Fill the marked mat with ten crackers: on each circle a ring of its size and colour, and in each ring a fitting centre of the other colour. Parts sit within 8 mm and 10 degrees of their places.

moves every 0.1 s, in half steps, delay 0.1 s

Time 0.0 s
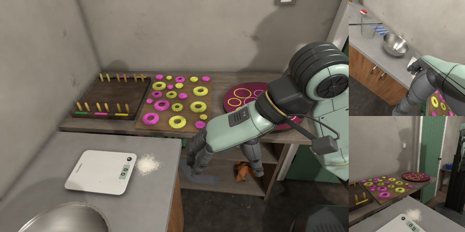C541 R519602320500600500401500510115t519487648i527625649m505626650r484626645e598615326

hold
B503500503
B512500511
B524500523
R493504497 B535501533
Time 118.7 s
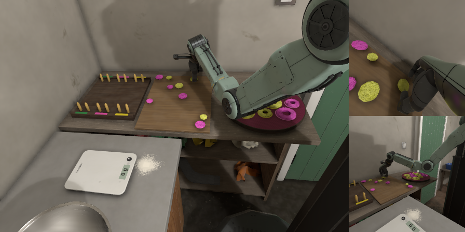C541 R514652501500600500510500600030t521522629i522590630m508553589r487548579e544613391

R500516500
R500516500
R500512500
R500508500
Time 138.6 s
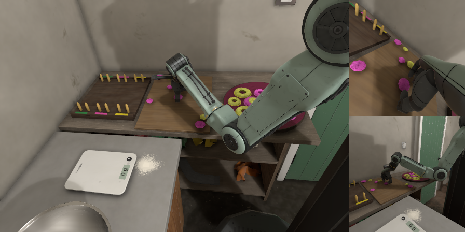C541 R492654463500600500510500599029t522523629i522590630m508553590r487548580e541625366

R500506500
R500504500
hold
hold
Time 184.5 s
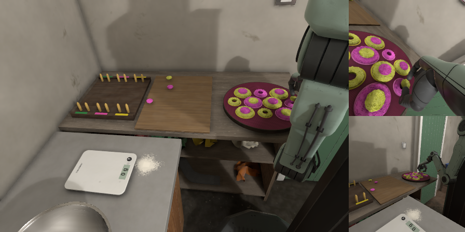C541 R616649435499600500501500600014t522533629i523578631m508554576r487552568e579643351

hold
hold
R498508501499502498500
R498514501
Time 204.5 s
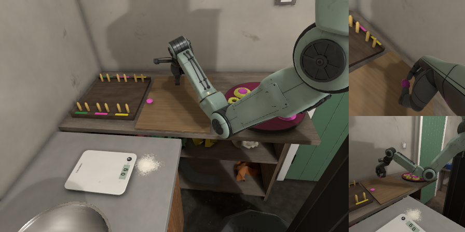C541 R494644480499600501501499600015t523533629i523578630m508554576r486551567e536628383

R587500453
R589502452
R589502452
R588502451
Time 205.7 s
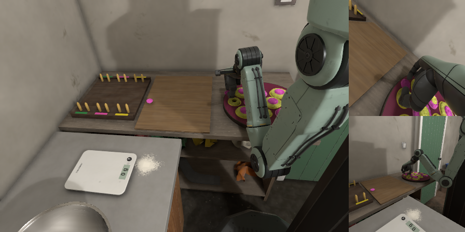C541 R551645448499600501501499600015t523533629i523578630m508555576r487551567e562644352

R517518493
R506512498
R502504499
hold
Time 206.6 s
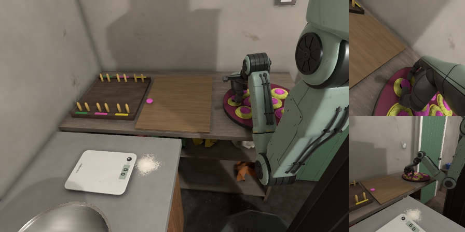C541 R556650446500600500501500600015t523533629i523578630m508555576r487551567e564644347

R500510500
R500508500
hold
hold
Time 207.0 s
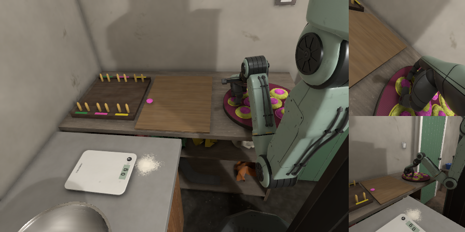C541 R556652446501600500502500600015t523533629i523578630m508555576r487551567e564645345

Rt499505497
hold
hold
Rt500503499i501496499
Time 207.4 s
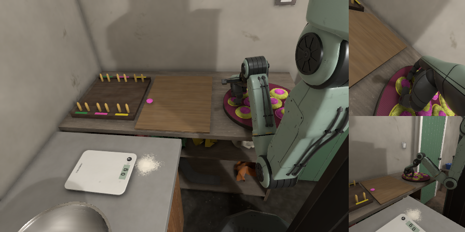C541 R556652446501600500502500600014t523533629i523578631m508555576r486551567e564645345

Rt501500500i500499500
Rt500499500i500501500
hold
Rt500498500i500502500
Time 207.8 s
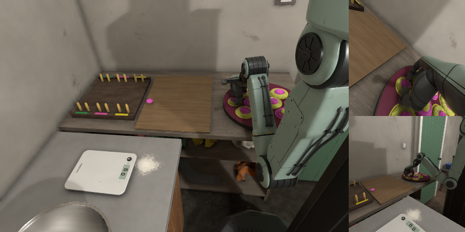C541 R556652446501600500502500600015t523533629i523578631m508555576r487551567e564645345

Rt500496500i499504500m500499505r500498504
Rt500496500i499505500m500498509r500497507
Rm500498509r500498509
Rm500500507r500499507
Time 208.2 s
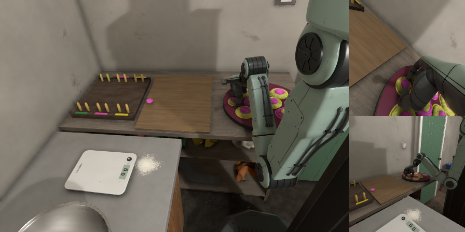C541 R556652446501600500502500600020t523529629i523582631m508553581r487549571e564645345

Rm500500505r500500505
R500494500r500500503
R500484500
R490472500m500500501
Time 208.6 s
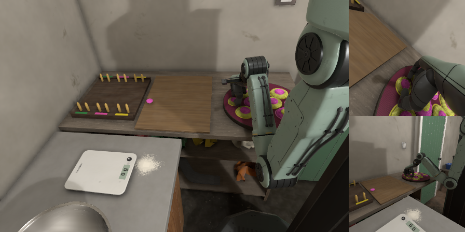C541 R556652446501600500502500600021t523528629i522584631m508552589r487548579e564645346

R472466502500496500500
R447468508500494500500
R420478512498494501500
R404488514498494501500
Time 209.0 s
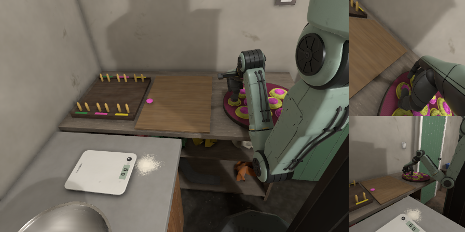C541 R549645446501600500499500600021t523528629i522584631m508552589r487549579e562644351

R400494514500492500500
R400498514501492502500
R402498513501492502500
R402498513501492502500
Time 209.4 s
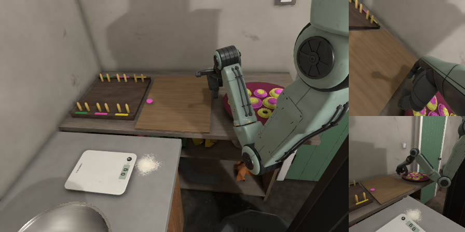C541 R527644450501600500494500600021t523528629i522584631m508552589r487549579e555642358

R402500513500492503500
R402500513500492503500
R402500513501492502500
R402500513501492502500
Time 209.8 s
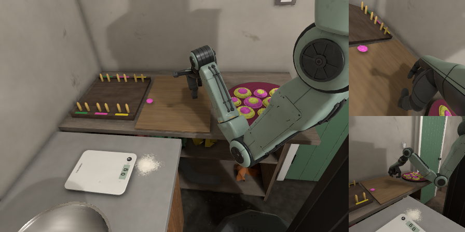C541 R505644453500600500488500599021t523528629i522584631m508552590r487549579e547639364

R402498513501492502500
R402500513501494502500
R402500513501494502500
R403504515501492502500
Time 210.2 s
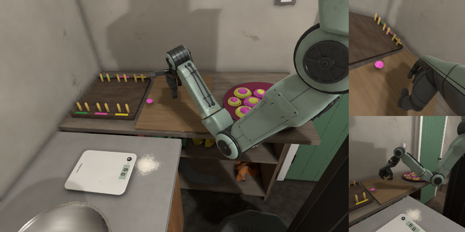C541 R483644456501600500483500599021t523528629i522584631m508552590r487549579e536634370

R404512514501492502500
R418522512501494502500
R440530508501494502500
R463532507
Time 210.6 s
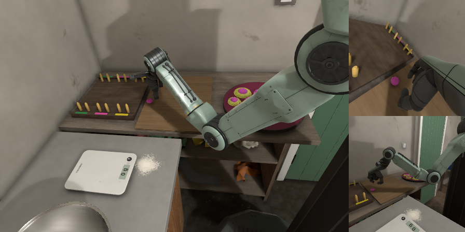C541 R462647459501600500478500598021t523528629i522584631m508552590r487549579e525628374

R485526503500498503500
R498514501
R503506500
hold
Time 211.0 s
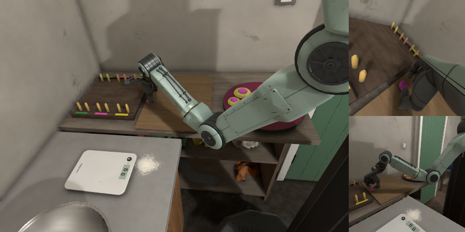C541 R457652459500600499476501597021t523528629i522584631m508552590r487549579e524627374

hold
R500508500503500500500
R500516500
R499518498
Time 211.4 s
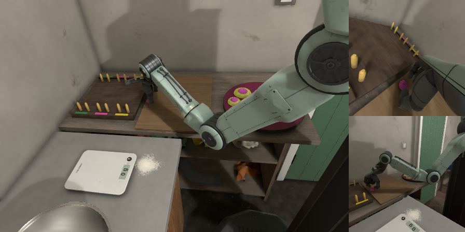C541 R457653459500600500476500597021t523528629i522584631m508552590r487549579e525628374

R500512500
R500508500500498500500
R500506500
hold
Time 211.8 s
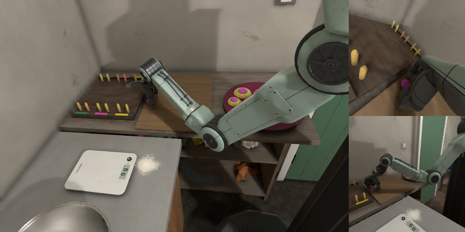C541 R457656459500600501475499597021t523528629i522584631m508552590r487549579e525629373

hold
hold
Rt500504500i501496500
Rt499507500i501493500
Rt499510500i501490500
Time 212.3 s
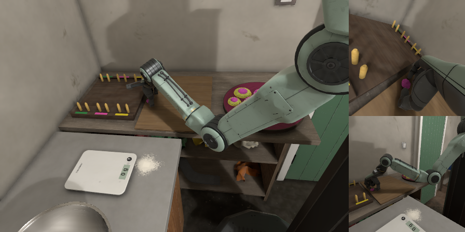C541 R457656459500600501475499597019t523530629i523582631m508552590r487549579e525629373

Rt500509500i501495500
Rt500497499i500499499
Rt501499498i501497498m500500498r500500499
Ri501496497m500500496r500500496
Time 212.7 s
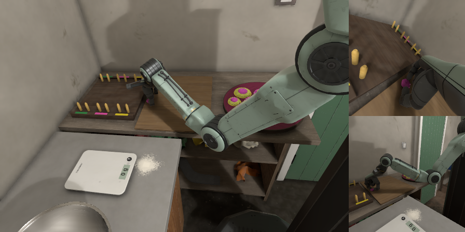C541 R457656459500600501475499597014t522533629i523578631m508552589r487549579e525629373

Rt500502499i500496499
Rt500504499i500496499m500500496r500500496
Rt500504499i500495499m500500496r500500497
Rt500505498i501493498m500500496r500500497
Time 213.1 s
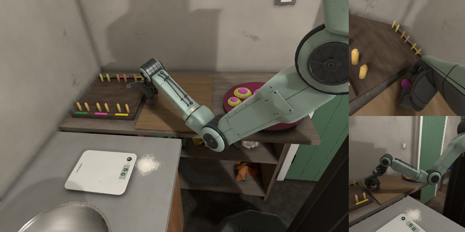C541 R457656459500600501475499597014t522533629i523578631m508553585r487549575e525629373

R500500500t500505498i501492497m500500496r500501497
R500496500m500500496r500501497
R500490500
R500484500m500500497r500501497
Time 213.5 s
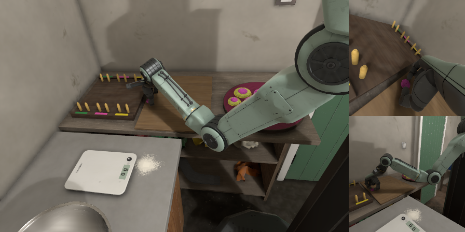C541 R457655459500600501475499597014t522533629i523578631m508553579r487550571e525629373

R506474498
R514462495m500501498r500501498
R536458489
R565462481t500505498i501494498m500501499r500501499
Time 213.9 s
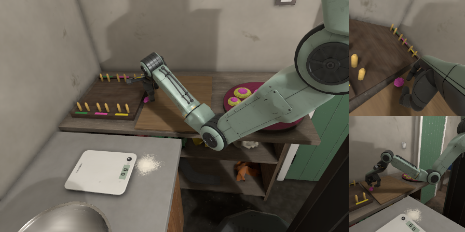C541 R459649458500600501475499597008t522536628i524572629m508553577r487551568e525628374

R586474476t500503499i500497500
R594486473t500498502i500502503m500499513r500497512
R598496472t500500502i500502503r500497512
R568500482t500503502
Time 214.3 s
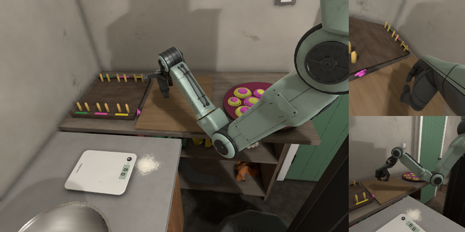C541 R478643453499600501475498597005t522538628i525570630m508552583r487549574e534634370

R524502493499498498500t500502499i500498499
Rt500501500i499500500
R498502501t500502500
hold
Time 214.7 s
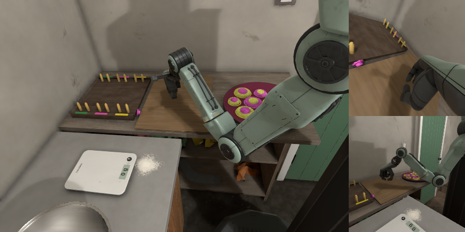C541 R484644451500600501474499597003t522540628i524570630m508553589r487548580e539636367

hold
R489500495500502497500t500496500i500504500
R475500493501506492500t500492500i499508499
R456500487504512485500t500489502i499510500
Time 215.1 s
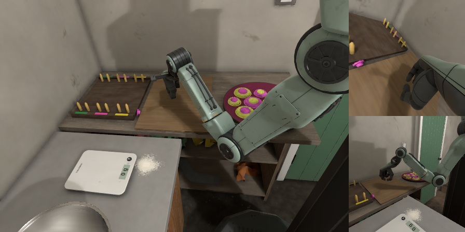C541 R483644451502600501475499597004t522540629i524573631m508553589r487548580e538636367

R440500481505516479500t500489502i499511500
R437500481504516478500t500490500i499509500
R444500483503514480500
R450500484502514482500
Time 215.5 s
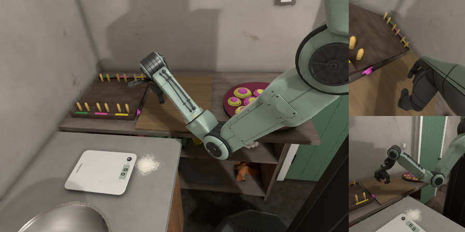C541 R471644447517599503486499599024t522527630i523586630m508553589r487548580e527632367

R451500486500514483500
R448502485500514483500
R448504485502514482500
R448506485500512483500
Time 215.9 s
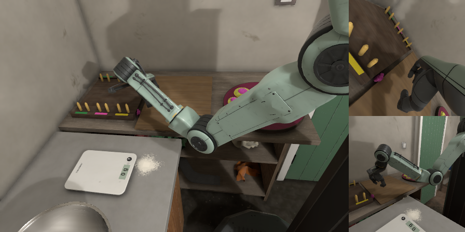C541 R460644444531595501498500600026t522525629i522587630m508553589r487548580e514625369

R451506486500512483500
R456510487500512483500
R459516487500512486500
R466518490498510487500
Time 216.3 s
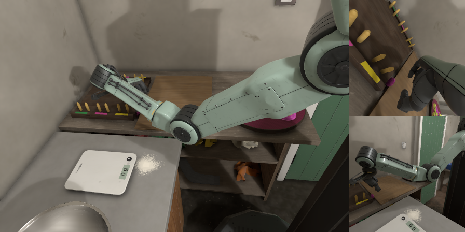C541 R451646441544590497508500600026t522525629i522587630m508553589r487548580e501614370

R478518496499508491500
R489514498499504496500
R497508500499502498500
hold
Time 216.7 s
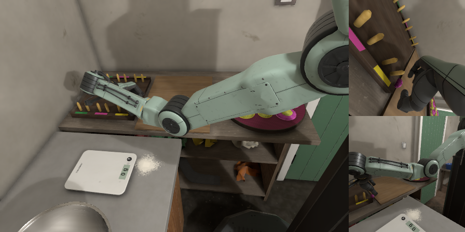C541 R446649440549587494513500599026t522525629i522587630m508553589r487548580e493606372

hold
R499512498500498500500
R499524498500496500500
R500526497
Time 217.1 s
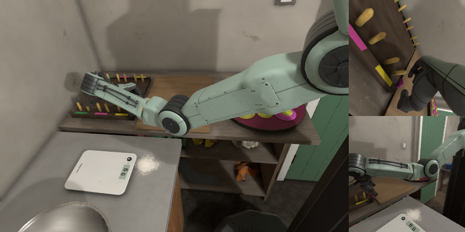C541 R446651439550587494512500599026t522525629i522587630m508553589r487548580e493606372

R500522500
R500518500
R500512500
R500508500
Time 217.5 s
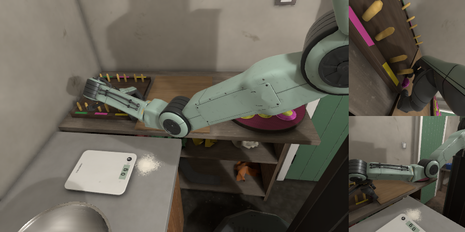C541 R447656439550587494511500599026t522525629i522587630m508553589r487548580e494607371

R500506500
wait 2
R500500500
hold
Rt500502500i500498500
Rt500506500i501495500
